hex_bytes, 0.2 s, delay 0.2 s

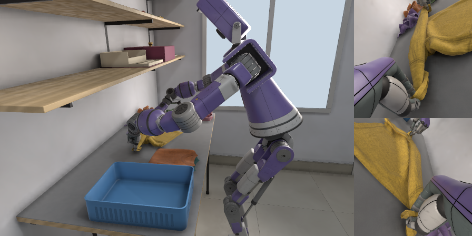R -152 535 1535, -31 95 7, -51 -11 -85, 0, tips 15 39 123, 16 55 124, 7 45 63, -10 43 56. L -243 535 1103, -13 99 3, 31 7 -95, 0, tips 15 -39 123, 16 -55 124, 7 -45 63, -10 -43 56. Base. Camera 569, -1 32 95, 100 3 0

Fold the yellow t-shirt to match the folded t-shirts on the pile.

83B7F681C80E824801FFF7FB7D281A7F282881B8007FF8197FF7FD81482F81F82D7F08227FDFFF7FB82E8157FB7C08258017F78107FF802812800800800
